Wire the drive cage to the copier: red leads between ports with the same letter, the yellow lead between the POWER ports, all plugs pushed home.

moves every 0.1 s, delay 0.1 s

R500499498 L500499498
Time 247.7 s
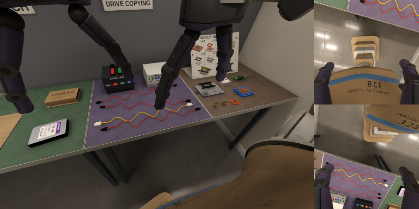C543 R515531298500600500417500445126t500426646i500574647e570472299 L470527292500600500583500555126t500575646i500426647e443479238 E467544

B502499499
B507496495
B514492490
B522487486
B529483481
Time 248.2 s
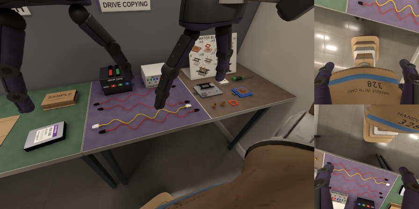C543 R515531299500600500417500445126t500426646i500574647e569472299 L469527292500600500583500555126t500575646i500426647e443480238 E467544

B534480477
L500499500 B539477474
B544474471
B546473469
B547472468
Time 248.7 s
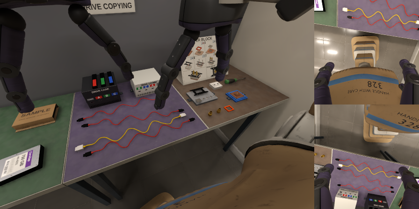C543 R515531298500600500417500445126t500426646i500574647e569472298 L469527292500600500583500555126t500575646i500426647e443480235 E467544

B548471468
B548471468
R500499499 B545473470
B543474471
B538477474
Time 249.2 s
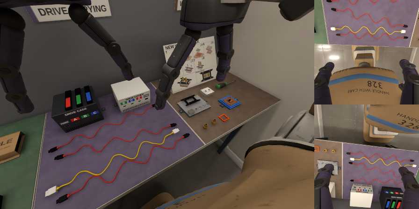C543 R515531298500600500417500445126t500426646i500574647e569472297 L470527292500600500583500555126t500575646i500426647e443479234 E467544

B533480478
B528484482
B522488486
B514492491
B506496495
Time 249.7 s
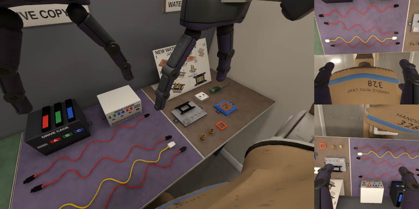C544 R515531297500600500417500445126t500426646i500574647e570472297 L469527291500600500583500555126t500575646i500426647e443479236 E467544

hold
hold
hold
hold
hold
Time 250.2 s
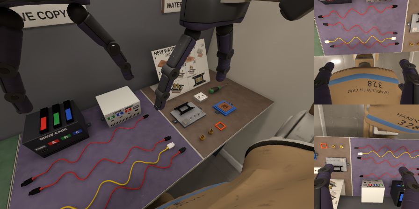C543 R515531298500600500417500445126t500426646i500574647e570472299 L469526292500600500583500555126t500575646i500426647e443479238 E467544

hold
hold
hold
R500496498 L499496498
R500491499e499492501 L499491499e500493501
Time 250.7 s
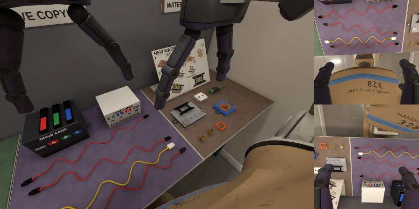C543 R515531298500600500417500445126t500426646i500574647e570472299 L469526292500600500583500555126t500575646i500426647e443479238 E467544

R499484498e499484502 L500484498e501484500
R499477498e499478500 L500477498e501478500
R500472498e498475494 L500472498e499479501
R500472498e499475494 L500472498e499479501
R499475498e499477496 L499476498e500479501
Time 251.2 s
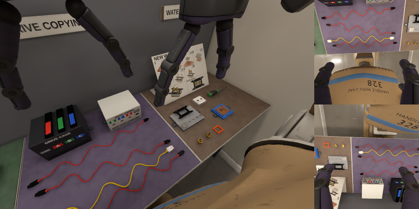C543 R514529298500600500417500445126t500426646i500574647e569472298 L469525292500600500584500555126t500575646i500426647e442481238 E467544

R499477499e499478500 L499477498e500479500
R500477498e499478501 L499477498e500478500
R500477498e500478500 L500477498e500479500
R500477498e499478500 L500477498e501479500
R499477498e499479500 L500477498e500479500
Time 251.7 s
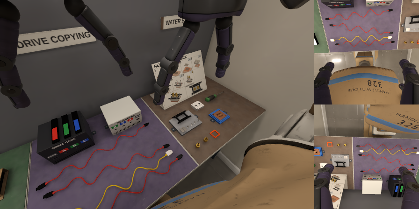C543 R514529299500600500417500445126t500426646i500574647e569472297 L469525293500600500584500555126t500575646i500426647e442480238 E467544

R499478498e499479501 L499478498e500479500
R499478498e499479501 L499478499e500479501
R500479498e500480502 L499479498e501479500
R500481498e500481506 L500481498e502478499
R500486498e500484509 L500486498e503480499
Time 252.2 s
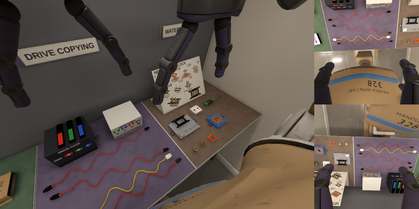C543 R514529299500600500417500445126t500426646i500574647e569472297 L469525293500600500583500555126t500575646i500426647e443480238 E467544

Le502489499
hold
hold
hold
hold
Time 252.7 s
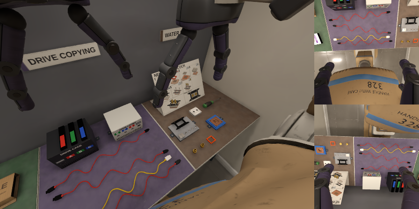C543 R514531299500600500417500445126t500426646i500574647e569472300 L469527293500600500583500555126t500575646i500426647e443478237 E467544

E509502
E533506
E565512
E594517
E607520
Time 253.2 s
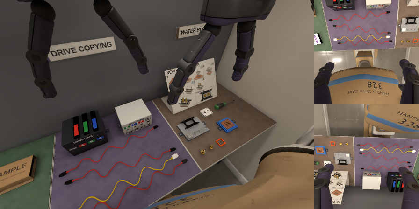C545 R524530297500600500409500458126t500426646i500574647e578471289 L478526297500600500591500542126t500575646i500426647e445478246 E476546

E599518
E570513
hold
hold
hold
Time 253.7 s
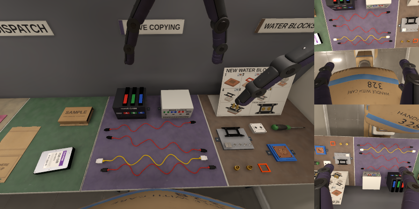C549 R547529282500600500400500497126t500426646i500574647e594470254 L505525301500600500600500502126t500575646i500426647e454477267 E499550

hold
hold
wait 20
Le500497496
Le499494489
Le498492485
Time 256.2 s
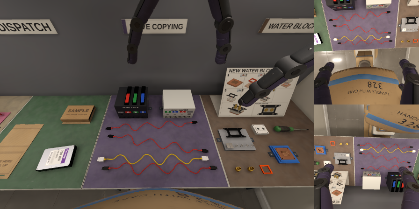C549 R547529282500600500400500498126t500426646i500574647e594470253 L506525301500600500600500501126t500575646i500426647e454476267 E500550

Le499493486
Le499494487
Le500496489
Le501497491
hold
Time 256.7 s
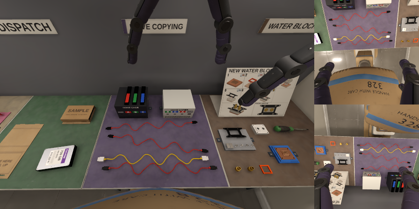C549 R548529282500600500400500498126t500426646i500574647e594470253 L506525301500600499600500501126t500575646i500426647e454473260 E500550

Le503499493
hold
Le507501495
R498499499t500508500i500492500 L498499499501498500500t500492500i500508500
R498502501502500500500t500512500i500488500 L497502499502493500500t500488500i500512500
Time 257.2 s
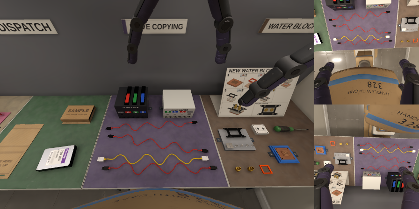C549 R547529282500600500400500498126t500426646i500573647e594470253 L506525301500600500600500501126t500574646i500426647e455472257 E500550

R498505502503500500500t500511500i500489500e506502499 L494506500503488500500t500489500i500511500
R498509504503500500500t500509499i500490499e507503499 L492510502504485500500t500491500i500511500
R499513506504500500500t500506500i500489500e508505504 L490513503504483500500t500494500i500511500
R499518508505500500500t500505500i500489500 L488518505505481499500t500495500i500511500
R498521511505500500500t500506500i500488500 L486522506505480498500t500495500i500511500e490498507
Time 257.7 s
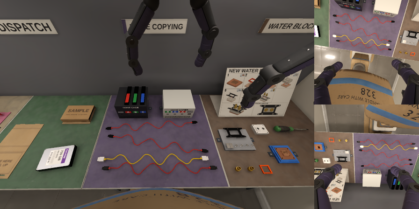C549 R547534285500600505400500498096t500442646i500555647e596471254 L503530303500600505597499526097t500558646i500445647e454471255 E500550

R498525513505500500500t500507500i500489497 L483527508505478498500t500493499i500511497
R498529515505500500500t500508500i500489493 L480530509505477498500t500493499i500511493e483501519
R498532517506500500500t500508500i500487486 L479534510506476498500t500492500i500512487e481503523
R498534518506500501500t500508498i500488487 L478536510506475497500t500492498i500512486
R498535518507500501500t500508495i500489491 L477537511507474496500t500492495i500511490
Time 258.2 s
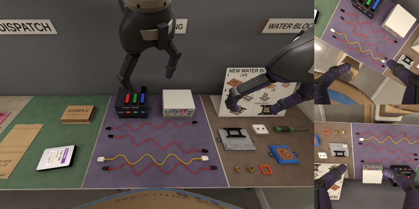C549 R547550294500599514400500499065t500453646i500535637e599476263 L494547309500599515578491562067t500548646i500464637e445471262 E500550

R498536518507500500500t500508491i500490496 L477537511507473495500t500492492i500511496
R498535518507499500500t500509488i500491498 L478537511507473494500t500490489i500509499
R498535518507499500500t500511489 L478537510507473494500t500489489i500505500
R498535519507500500500t500509493i500497500 L478537510507472493500t500491492i500503500
R499535519507500500500t500507497 L478537511507472492500t500493496e492514520
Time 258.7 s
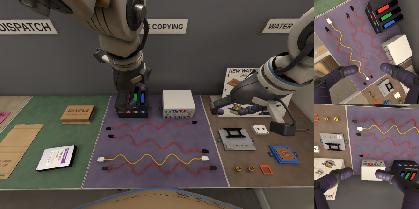C549 R546570304499597525400500498037t500469632i500522630e598482276 L483567315499597526538476589038t500532632i500477631e436476274 E500550

R499535518508500500500t500505499 L477537511507472491500t500495499e494515520
R499535518508500500500t500505500 L477537511507471490500t500495500i500501500e495517521
R499535518508500500500t500505499i500499499 L478536511507472490500t500495500
R499536519508500500500t500506498i500494497 L478537511507472489500t500493499i500506498
R499536520508500500500t500500499i500499500 L478537511508472488500t500500499i500502500
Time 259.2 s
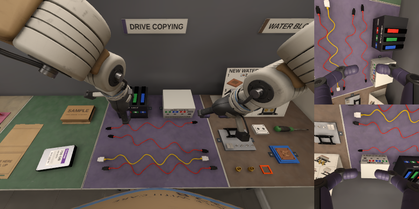C549 R546589315499593537400499498027t500477630i500521630e591492290 L471587322499593537485463592028t500523630i500478631e433484285 E500550

R499535519507500499500t500500501i500501501 L478536511507473488500t500500501i500499500
R499535519507500499500 L478537511507474487500t500501501
R499536519508499500500 L478538511507474487500e486543528
R500535519508499500500e493535516 L478537511507476487500e477554528
R500535519507500499500 L478536511507476487500e471559524
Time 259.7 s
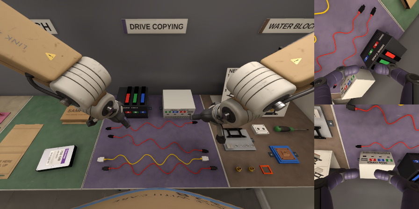C550 R545608325498588548400499497026t500478630i500521630e584510302 L460607328499588548437462568027t500522630i500479630e429501298 E500550

R499533518507500499500e499539511 L479535510507477486500e469559517
R499531516506500500500e505541508 L481532510507479486500e471552509
R500528515506500500500e509540504 L483529508507480487500e473547503
R501526513506500500500e510538501 L485526507506481487500e474541500
R501521511506500500500e509531499 L487521506506483488500e479532498
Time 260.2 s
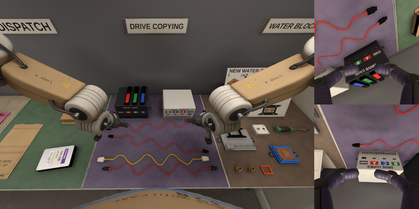C550 R544625335498582557400500498026t500478630i500521631e584529307 L450625334498582557409475532027t500522630i500478630e414529305 E500550

R501518509505500500500e509527498 L489519505505484488500e477531493
R500514507505499500500e508523497 L492515504505485488500e476530491
R500511505505500500500e507519498 L493512503505486489500
R500507503504500500500 L495507501504488490500
R500504502503500500500 L497504500503491492500
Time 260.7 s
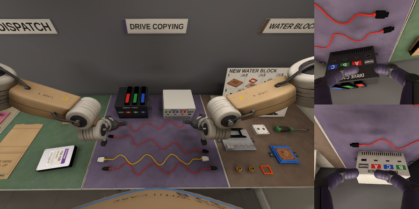C550 R545634340499577564400500498026t500478630i500521631e587543307 L445634337498577564400494504027t500522630i500478630e403544302 E500550

R500501500 L499501499502495495500
hold
hold
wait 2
R499498498 L501497498
R499497497 L502496498
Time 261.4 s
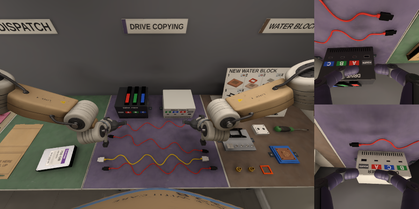C550 R545635340498576565400500497026t500478630i500521631e587545306 L444635337498576565400500497027t500522630i500478630e401547301 E500550

L502497498
L501498498
hold
hold
Le495507496
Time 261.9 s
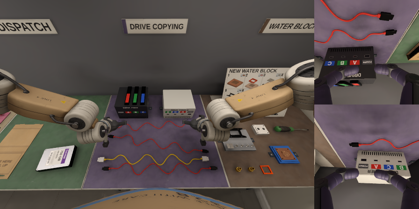C550 R544635340498576565400500497026t500478630i500521631e587545306 L444635337498576565400500497027t500522630i500478630e401547301 E500550

L501499498e485522489
Le479533482
Le478538477
L500497499e483537476
Le487536475
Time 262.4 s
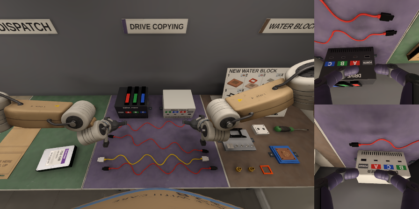C550 R544635340498576565400500497026t500478630i500521631e587545307 L445635337498576565400500497027t500522630i500478630e394559294 E500550

Le490535474
Le493533473
Le496531473
Le498530472
Le500527473
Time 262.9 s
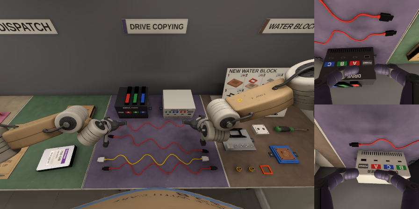C550 R544635340498576565400500497026t500478630i500521631e587545307 L444635337498576565400500497027t500522630i500478630e390577281 E500550

Le501524474
Le502521475
Le502517478
Le502514479
Le501511482
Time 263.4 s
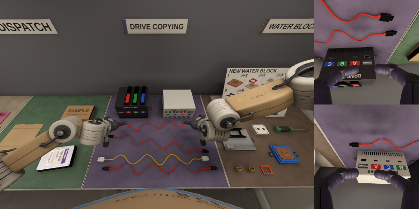C550 R544635340498576565400500497026t500478630i500521631e587545307 L445635337498576565400500497027t500522630i500478630e391590266 E500550

Le502509485
Le502507488
hold
hold
hold
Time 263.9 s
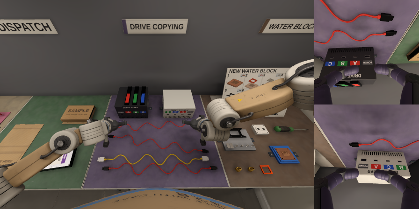C550 R544635340498576565400500497026t500478630i500521631e587545307 L445635337498576565400500497027t500522630i500478630e393596258 E500550

hold
hold
Re509510496
Re522526489 L500499499
Re528537483
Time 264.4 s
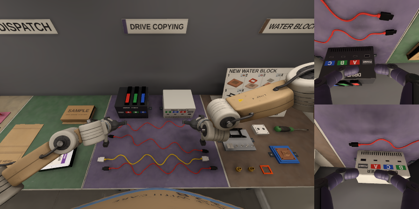C550 R544635340498576565400500497026t500478630i500521631e589546306 L445635337498576565400500497027t500522630i500478630e392595259 E500550

R501499499e524539480
Re520539478
Re516538476
R500498498e514538474
Re510536472
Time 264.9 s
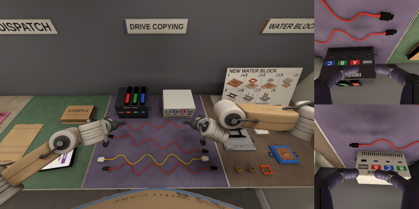C550 R544635340498576565400500497026t500478630i500521631e600566296 L444635337498576565400500497027t500522630i500478630e392595259 E500550

Re506533473
Re504530473
Re502528473
Re501524473
Re500520475
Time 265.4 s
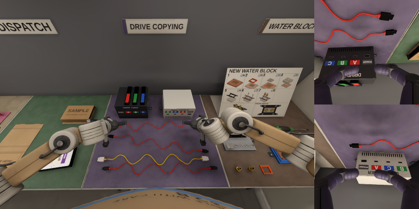C550 R544635340498576565400500498026t500478630i500521631e602584281 L444635337498576565400500497027t500522630i500478630e392595259 E500550

R500497499e500516478
Re500513480
Re500511482
Re499508485
hold
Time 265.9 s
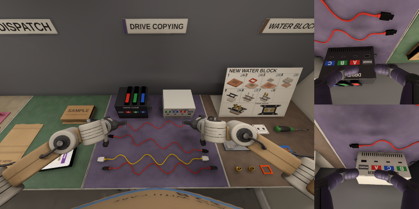C549 R544635340498576565400500498026t500478630i500521631e602594268 L444634338498576565400500497027t500522630i500478630e392595259 E500550

R500498499
hold
hold
hold
R501500494499504501500 L500500494499496499500i500501500
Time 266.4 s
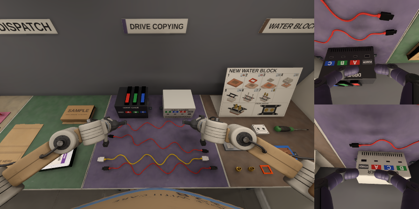C549 R544635340498575566400500498026t500478630i500521631e602594267 L444635338498576565400500497027t500522630i500478630e392595259 E500550

R503501489497508502500 L500502489498491498500
R505503483496514503500 L499504483496486496500
R507506477496518504500 L498505479495482495500
R509508472495522505500 L499508473494479494500
R512509468494524506500e497505489 L499510469494476494500
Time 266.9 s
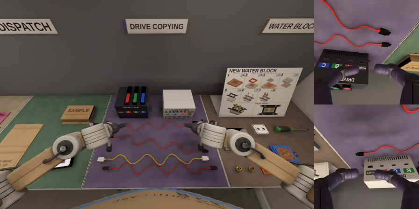C549 R547637333508579561402495519026t500478630i500521631e600597264 L444637330489580559403505475026t500522630i500479630e395597257 E500550

R512510466493526507500e495507487 L498511467493474493500
R512511467493528507500 L497510467492473492500
R511511467493529507500 L497510467492472492500
R511510468493529507500 L498510468492472492500
R511511467492529507500 L498511469492471492500
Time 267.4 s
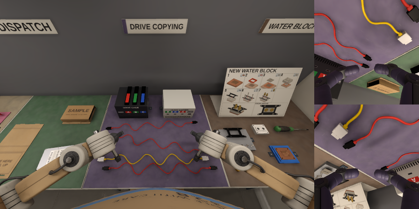C549 R554643316522588542424489564026t500478630i500521631e599600257 L442643313477589540427512433026t500522630i500479630e400601253 E500550

R512512467492529507500 L497512468491471492500e510507486
R512512467492528507500 L497513468492472492500e508506484
R512512468493527506500 L496513468492473493500e507506481
R511513470494525505500 L496513470493476493500e506505480
R511514471494524505500 L497513472493477493500
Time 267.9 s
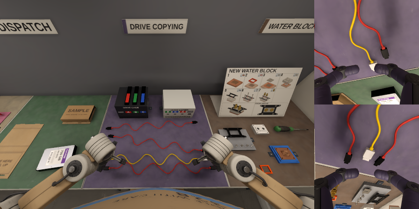C549 R560650299525595517466493594026t500478630i500521631e596604246 L441650296477596514471507405026t500522630i500479630e405605244 E500550

R510512475494521505500 L497513477494480495500
R508511480495518504500 L497512482495483496500
R504509488497512503500 L499509488497488497500
R502507494499506501500 L499507493499494498500
R501504496
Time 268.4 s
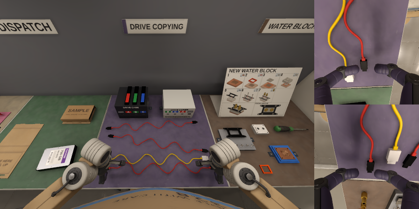C549 R564657289521598501497500600026t500478630i500521631e594605236 L440657287484599500501500400026t500522630i500479630e407607235 E500550

L499501499500500500500
R500499499500500500500 L500499499
hold
R500499500 L500499499
R499501501 L500504502
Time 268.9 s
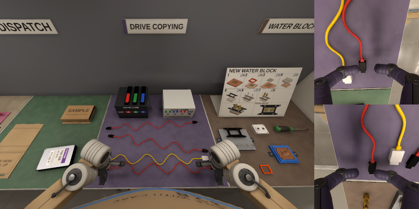C549 R565658288521598500498500600026t500478630i500521631e594605236 L440658286484599500502500400026t500522630i500479630e408607234 E500550

R498503503 L499508504
R497504504
R498504504 L500501500
R499506502
R500508499
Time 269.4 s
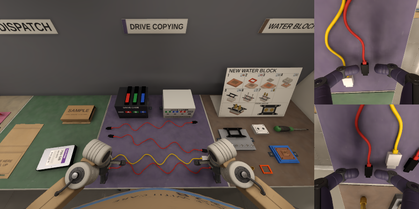C549 R564660290521598500498500600026t500478630i500521631e593606237 L440660288484599500501500400026t500522630i500479630e409607234 E500550

R500505496
R500501494
R500499494
R500499494 L500500499
R500500496 L500505499
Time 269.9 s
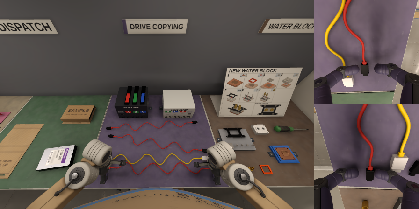C549 R564662289521598500498500600026t500478630i500521631e593606235 L440660288484599500501500400026t500522630i500479630e409607234 E500550

R499501498t500504500i500496500 L500509499t500496500i500504500
R499501500t500504498i500494498 L500507501t500493497i500510496
R500500502 L500502503t500497500i500503500
R500500502t500503499i500495498 L500500502t500493496i500512494
R500501501t500503499i500496498 L500501500t500486492i500521487
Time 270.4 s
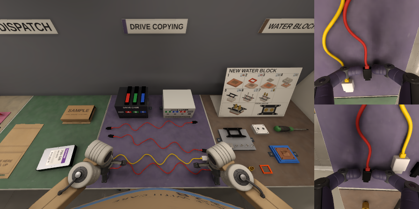C549 R564663289521598500498500600018t500482629i500516629e593606235 L440663289484599500501500400015t500517629i500485629e410607234 E500550

R500501499t500503499i500496498 Lt500502501i500497502
Rt500499501i500499501 Lt500503502i500495503
Rt500502499i500495499 Lt500504503i500494504
Rt500503499i500493498
Rt500502499i500496499 Li500497501
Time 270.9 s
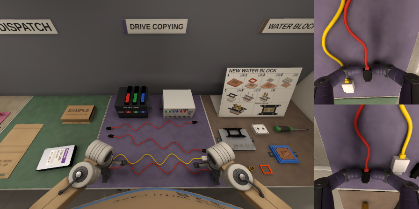C549 R564663289521598500498500600013t500484628i500513628e592606235 L440664289484599500501500400017t500517630i500484630e410607234 E500550

R500499499t500503500 L499500499
Rt500502500i500498500 Li500498501
R500500500t500501500i500499500
Ri500499500
Ri500500501
Rt500500501
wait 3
R500500499t500506497i500491495 Lt500496501i500504501
Rt500515491i500478485 Lt500495500
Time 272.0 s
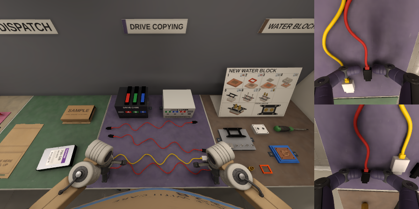C549 R564663289521598500498500600013t500484629i500514630e592606236 L440664289484599500501500400018t500517630i500483630e410607234 E500550

Rt500522484i500469473 Li500505500
Rt500523483i500467471 Lt500499500i500505500
Rt500524483i500466470 Lt500492495i500515492
Lt500483487i500528479
Rt500524482i500466469 Lt500476480i500535467
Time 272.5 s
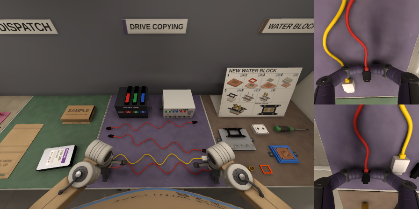C549 R564664289521598500498500600010t500486629i500513630e592606235 L440664289484599500501500400010t500513630i500487631e410607234 E500550

hold
R499498500500498500500 L500498500500501500500t500476480i500536467
R497493502500494500500 L501495502500505500500t500475480
R492489507500490500500 L504491507500510500500t500475479i500537466
R487486513500486500500 L507489513500514500500
R480486520500482500500 L511489521500517500500
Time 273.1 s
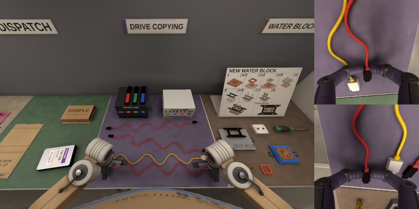C549 R561661291521598502488500599010t500486629i500513630e592606237 L441661291484599501492500400009t500514632i500488630e410608235 E500550

R474486528500480501500i500465467 L513489528500520500500t500473475i500534468
R471488532500478501500 L515489532500522500500
R470490533500477500500 L516490532501523500500
R469491533501475500500 L516491533501525500500
R470492533501474501500 L515493533500526500500
